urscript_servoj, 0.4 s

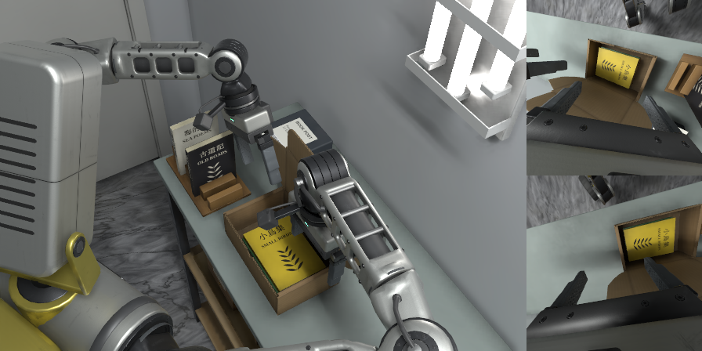R joints 124 55 -109 118 -69 90 -97, 372 -218 197, 0 0 -100, 41 91 0, 102. L joints 105 17 -94 76 125 -77 33, 461 -37 211, -16 -42 -89, 38 81 -45, 110. Torso joints 348. Base. Camera -115 -482 1073, 50 38 -77, 59 -81 -1
servoj([2.1593, 0.9655, -1.9012, 2.0532, -1.2081, 1.5631, -1.6865]) # right
rq_move(19) # right
servoj([1.8273, 0.2891, -1.6405, 1.3298, 2.1769, -1.3437, 0.5812]) # left
rq_move(0) # left
set_torso([0.348])
set_base([0.000, 0.000, 0.0000])

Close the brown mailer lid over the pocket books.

servoj([2.2366, 0.7305, -1.8108, 1.7942, -1.0470, 1.6730, -1.6862]) # right
servoj([1.7060, 0.4261, -1.4905, 1.1455, 2.2879, -1.4056, 0.2594]) # left
set_torso([0.347])
